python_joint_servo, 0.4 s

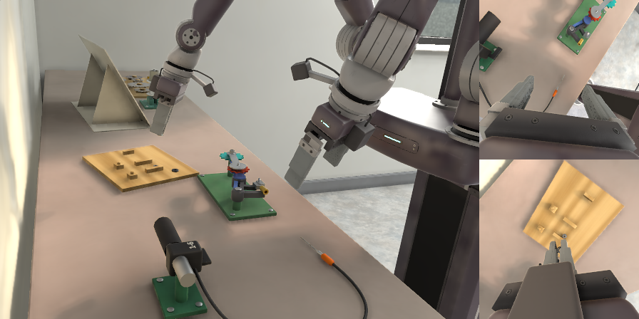R joints 12 26 30 90 -1 16 15, 518 -291 115, 29 -7 -95, -44 -90 -7, 9. L joints 8 -1 37 116 48 36 68, 350 132 171, 8 -42 -90, -90 -43 13, 94. Torso joints 750. Base. Camera 718 709 419, -36 -87 -34, -93 35 7
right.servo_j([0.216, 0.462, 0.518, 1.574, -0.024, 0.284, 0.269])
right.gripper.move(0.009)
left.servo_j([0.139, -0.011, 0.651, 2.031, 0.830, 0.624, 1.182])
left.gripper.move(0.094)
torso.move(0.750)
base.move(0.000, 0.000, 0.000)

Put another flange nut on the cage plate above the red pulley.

right.servo_j([0.080, 0.214, 0.623, 1.872, 0.007, 0.133, 0.095])
right.gripper.move(0.000)
left.servo_j([0.139, -0.011, 0.651, 2.030, 0.831, 0.623, 1.181])
